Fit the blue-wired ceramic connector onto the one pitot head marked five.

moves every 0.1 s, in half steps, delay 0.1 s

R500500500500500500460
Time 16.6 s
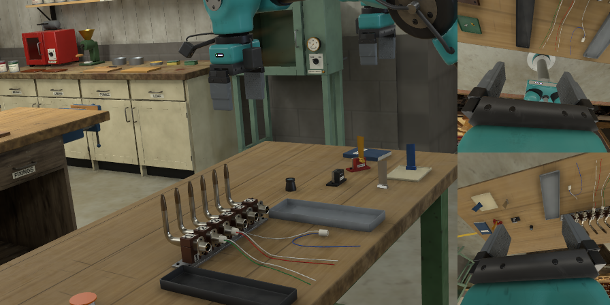C515 R586558636500600500441500419094 L500560548500600500559500581094

R495510496500500500460
R487524489500498500460
R473550479500496500460
R459574466500494500467
R448594459500492500500
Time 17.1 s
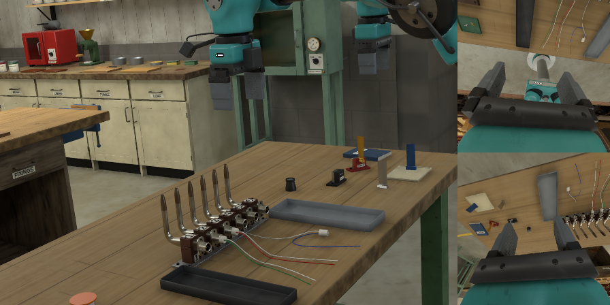C515 R582565633500600500442500418062 L500560548500600500559500581094

R446600456500492500500
R446604456500492500500
R445602454500492500500
R442604453498492501500
R442606453499492503500
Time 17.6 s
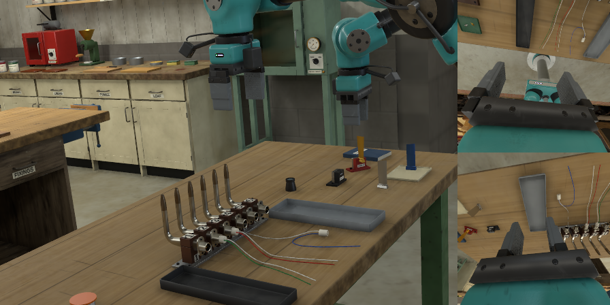C515 R567593620501600500449501414042 L500560548500600500559500581094

R446604456501492502500
R447604457500492500500
R451604461500494500500
R459604466500494500500
R469600475
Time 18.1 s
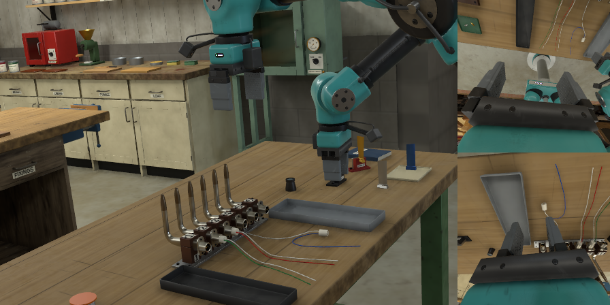C515 R553621609501600500455501411042 L500560548500600500559500581094

R478592483499496503500
R487574489
R491550493
R495530496500500500500
hold
